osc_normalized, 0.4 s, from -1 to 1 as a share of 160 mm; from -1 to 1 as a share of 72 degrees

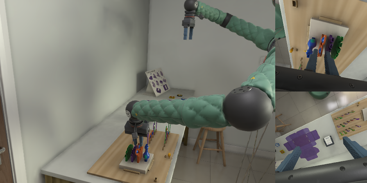R 633 -107 663, 0 0 -100, 0 100 0, 110. L 655 510 153, 6 -30 -95, 98 19 0, 19. Camera 198 1366 688, 46 -84 -26, -87 -49 3

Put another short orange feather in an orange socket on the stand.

[0.000, 0.000, 0.000, 0.000, 0.000, 0.000, -1.00, 0.004, -0.008, 0.171, 0.000, 0.000, 0.000, 0.60]
